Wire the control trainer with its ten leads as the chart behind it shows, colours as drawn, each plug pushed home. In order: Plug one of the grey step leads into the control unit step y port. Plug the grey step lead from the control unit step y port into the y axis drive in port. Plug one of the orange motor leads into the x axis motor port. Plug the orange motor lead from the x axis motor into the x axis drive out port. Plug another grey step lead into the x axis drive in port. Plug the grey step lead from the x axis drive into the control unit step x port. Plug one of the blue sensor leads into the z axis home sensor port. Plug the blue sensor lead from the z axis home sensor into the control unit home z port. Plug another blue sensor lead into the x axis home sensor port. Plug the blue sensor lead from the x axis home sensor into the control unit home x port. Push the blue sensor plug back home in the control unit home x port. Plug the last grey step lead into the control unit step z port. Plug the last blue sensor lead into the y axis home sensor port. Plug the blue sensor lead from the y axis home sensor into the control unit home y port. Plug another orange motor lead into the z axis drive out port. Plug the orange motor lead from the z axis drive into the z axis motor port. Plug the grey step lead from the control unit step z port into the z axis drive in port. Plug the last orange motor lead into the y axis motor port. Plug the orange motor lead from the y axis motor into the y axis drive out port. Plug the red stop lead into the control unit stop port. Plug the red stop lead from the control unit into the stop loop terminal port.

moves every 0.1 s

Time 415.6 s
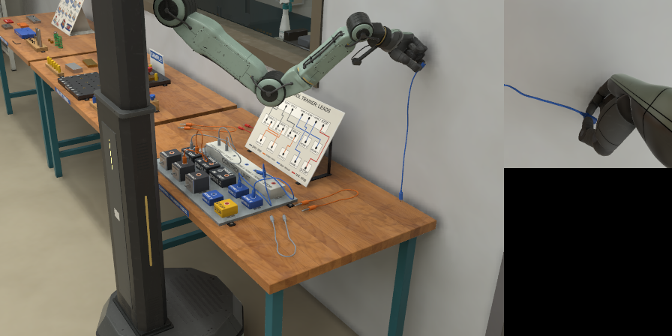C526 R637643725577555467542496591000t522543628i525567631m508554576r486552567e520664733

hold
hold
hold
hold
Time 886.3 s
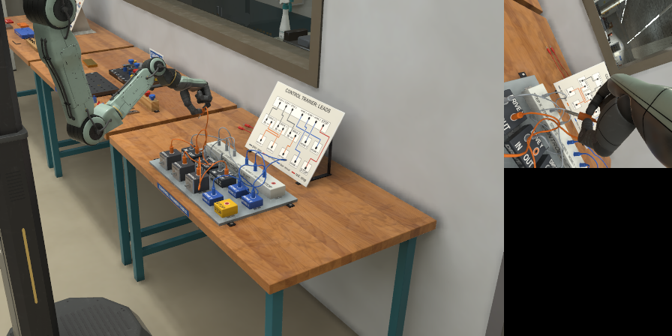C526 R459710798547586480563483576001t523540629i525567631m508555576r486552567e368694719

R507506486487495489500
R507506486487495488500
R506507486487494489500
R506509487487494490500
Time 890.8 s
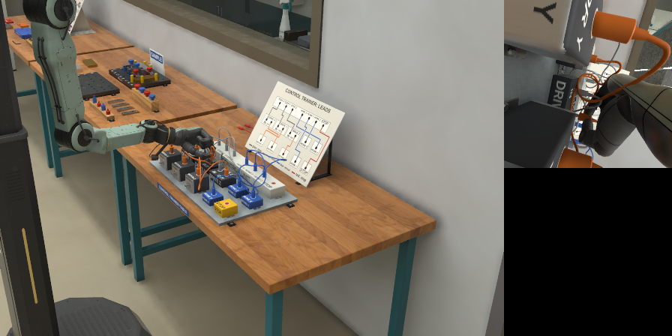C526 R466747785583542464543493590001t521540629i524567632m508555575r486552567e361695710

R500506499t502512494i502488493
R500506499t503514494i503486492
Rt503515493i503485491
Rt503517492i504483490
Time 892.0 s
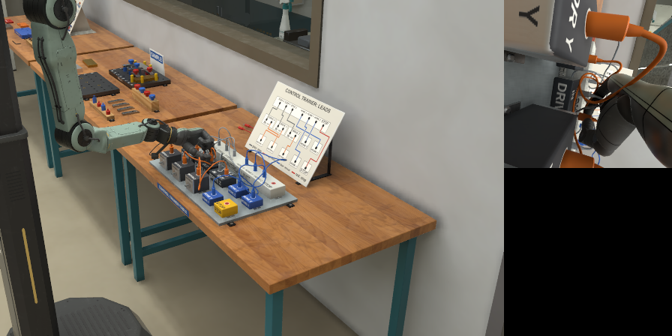C526 R467749785579550465544493590001t521541629i526567632m508555576r486551567e361695710

R500502500501500504500
R499502500501500502500
hold
R500502500500500501500
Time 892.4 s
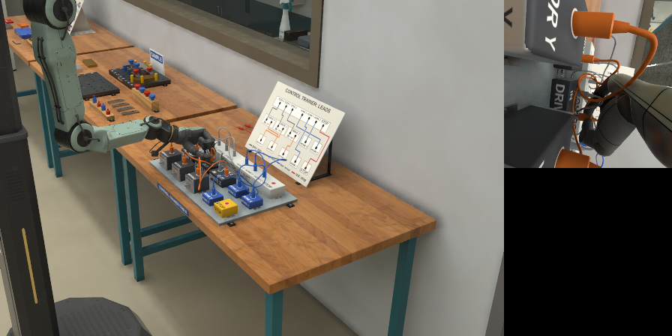C526 R467749785577553466544493590001t521541629i526567632m508555576r486551567e361695709

hold
hold
R500501500t503518491
Rt502513493i501488491m500499503r500499502
R500500500t502503497i500499496m500498509r500499506
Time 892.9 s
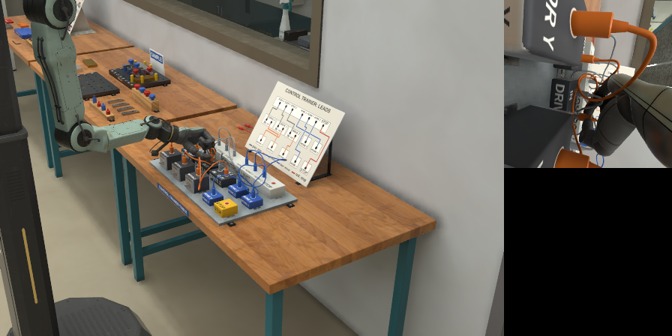C526 R466749785577554466544493590001t521541629i525567632m508554577r486551568e361695709

Rt501497499i499508498m500500509r500496509
R501499500499500500500t501496500i499509499m500499509r500497508
R501497500498500500500t501496500i499509500m500500506r500499506
R501495500497500499500t500497500
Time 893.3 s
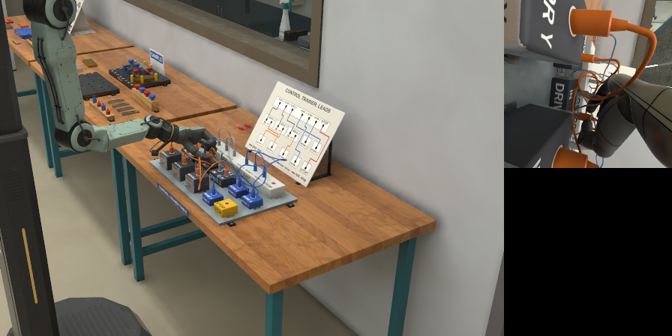C526 R467749785577553465544495590008t522537628i524576630m508552588r486548578e361695709

R501493500496500499500t500499500
R502492499496500499500
R502493500496500499500i500499500
Ri500498500
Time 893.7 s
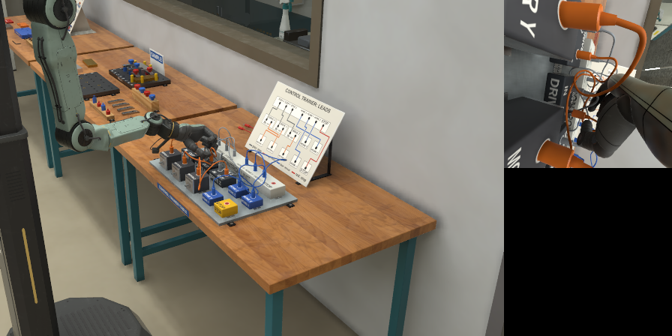C526 R467746784578550462544499590010t522536628i524578630m508553589r486548579e362695710

R500499500
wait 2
Rt500501500i500499500
Rt500504500i500496500
hold
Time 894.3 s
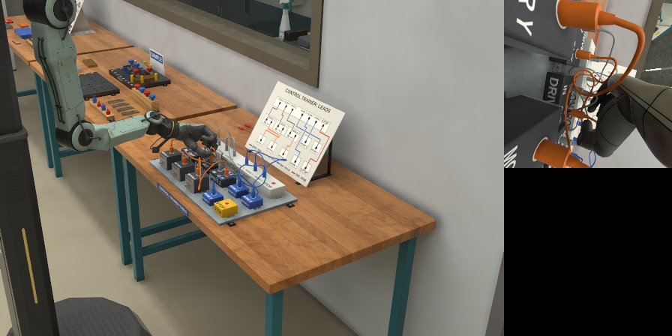C526 R467745784578550462544500590007t522537629i524575630m508553589r486548579e362695710

Rt500503500i501496500
Ri501496500
Rt500501500i501496500
Rt500503500i500496500
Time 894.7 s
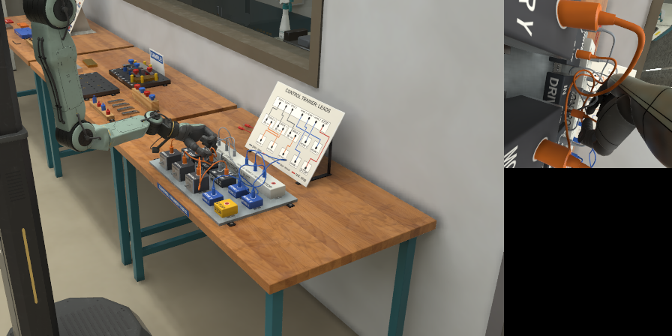C526 R467745784578550462544500590001t522541629i525570630m508553589r486548579e362695710

Rt500504500i500496500
Rt500504500i500496501
Rt500504500i501496501
Rt500499500i501495500
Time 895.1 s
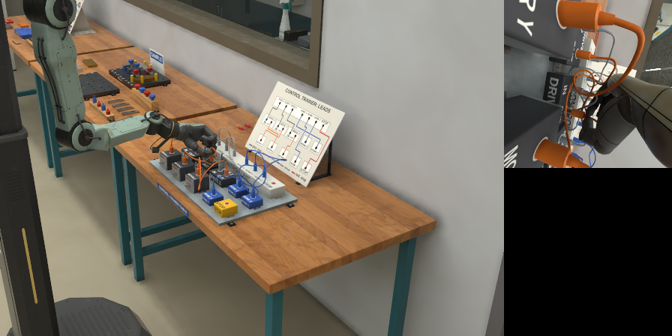C526 R467745784578550462544500590000t522544629i525566631m508553589r486548579e362695710

Rt501506497i501494497m500500499r500500499
Rt501513494i502489493m500500496r500500496
Rt501510495i501492494
Rt501510495i501491494m500500496r500500496
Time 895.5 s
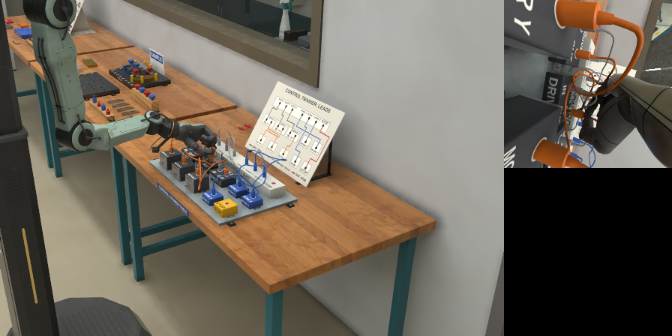C526 R468745784578550462544500590000t523545629i526564631m508553586r486548576e362695710

R500502500t501512494i501489493m500500496r500500497
R500502500t502513493i503488493m500500496r500500497
R500504500t502514493i503487492m500500496r500501497
R500507500t502516492i503486491m500500496r500501497
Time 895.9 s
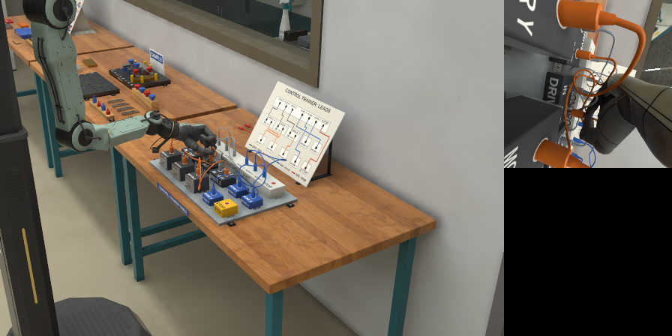C526 R468745784578549462544499590000t522545628i525564630m508553581r486549572e362695710

R500509500t502517491i503484490r500501497
R499511499m500500497r500501497
R499514499i503484490m500501497
R499516498r500502498
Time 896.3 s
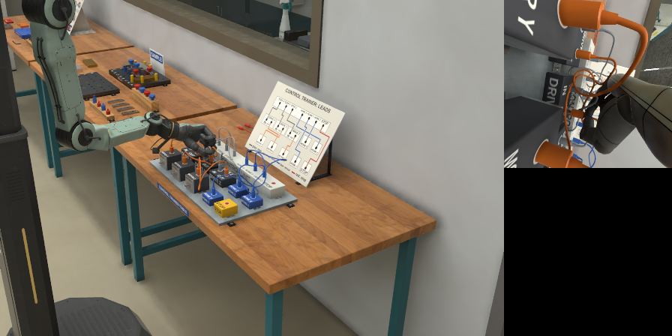C526 R468745785579549463544498590000t522546628i526564630m508553577r486550568e362695711

R499518498
R499520497
R499521497
R499523497
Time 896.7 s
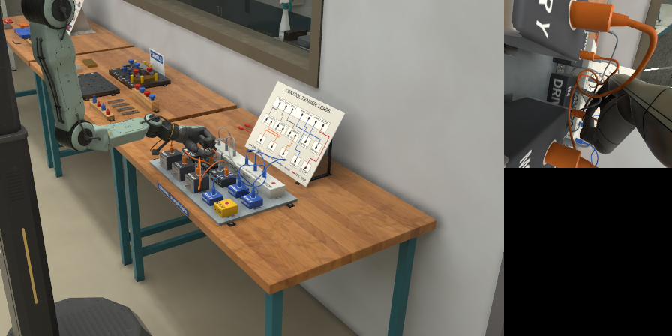C526 R467748784578550463544499590000t522546628i525564630m508554576r486552567e362695711

hold
R499515498
hold
hold
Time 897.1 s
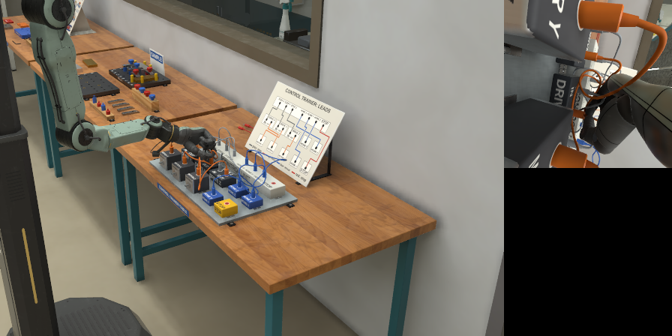C526 R468748784579550463544498590000t522546628i525564629m508554576r486552567e362695711

Ri503485491
R499514498t502510495i502492495m500499503r500499503
R500512498t501498499i499505499m500497506r500499506
R500511498t501489501i498514501m500498510r500496509
R499508499t500487502i498516502m500499509r500497508
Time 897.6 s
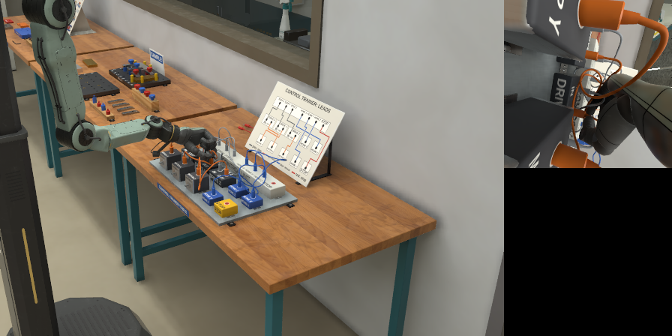C526 R468749784578550463544499590000t522543627i525567627m508551582r486549573e362695711

R499504500t500489502i497516504m500501506r500499506
R500497502t500496500i498510502m500501504
R498492502i499506501
R496491502i500502500
